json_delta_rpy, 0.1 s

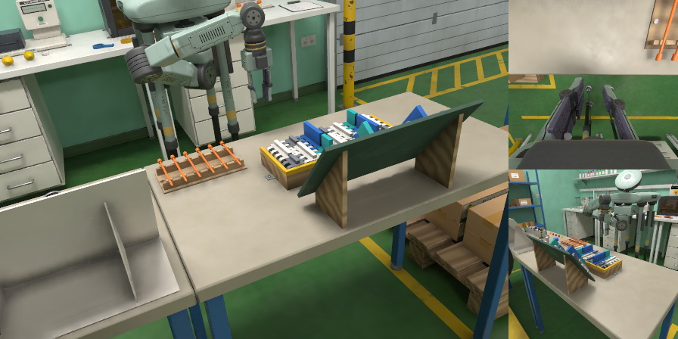R 599 99 977, 0 0 -100, 0 -100 0, 32. Base. Camera 1792 -378 1462, -81 29 -51, 39 91 -10

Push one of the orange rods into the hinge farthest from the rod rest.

{"arm": {"position": {"x": 2.8, "y": -12.8, "z": -3.1}, "rotation": {"roll": -0.1, "pitch": -1.1, "yaw": 0.0}, "grip": 0.20}}
